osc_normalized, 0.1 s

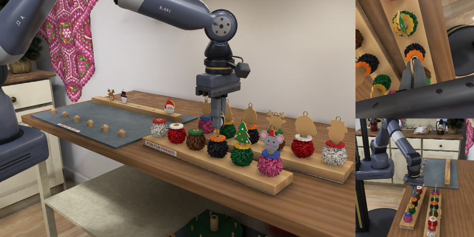R 288 -532 115, 0 1 -100, -94 33 0, 2. Base. Camera -411 -767 348, 86 42 -29, 43 -90 -3

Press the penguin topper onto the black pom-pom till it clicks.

[-0.002, 0.004, -0.023, 0.000, 0.000, 0.000, 1.00, 0.000, 0.000, 0.000]
